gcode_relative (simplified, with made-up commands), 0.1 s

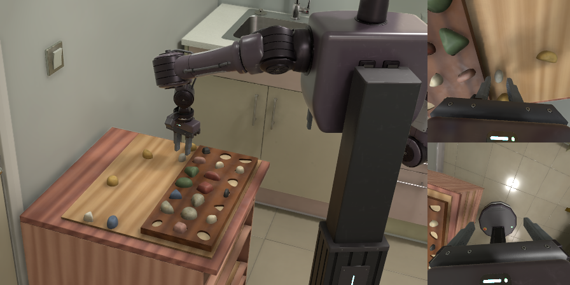R 373 -44 983, 0 0 -100, 0 -100 0, 110. L 436 432 853, 0 0 -100, 64 77 0, 34. Base. Camera -1308 551 1915, 85 -11 -51, -10 -99 5

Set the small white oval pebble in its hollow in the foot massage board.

T2 G91 G1 X0.2 Y0.3 Z-5.2
